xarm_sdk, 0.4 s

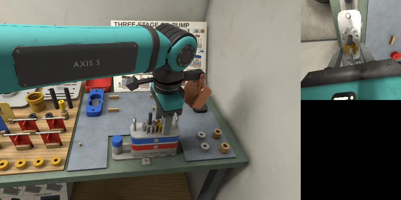R 648 -94 120, 0 0 -100, 47 88 0, 51. Camera 337 -333 512, 57 53 -63, 71 -70 5
arm.set_servo_cartesian([648.2, -93.9, 120.3, -180.0, -0.1, 152.2])
arm.set_gripper_position(394)

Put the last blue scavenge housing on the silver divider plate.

arm.set_servo_cartesian([662.6, -52.2, 157.5, -180.0, -0.1, 162.2])
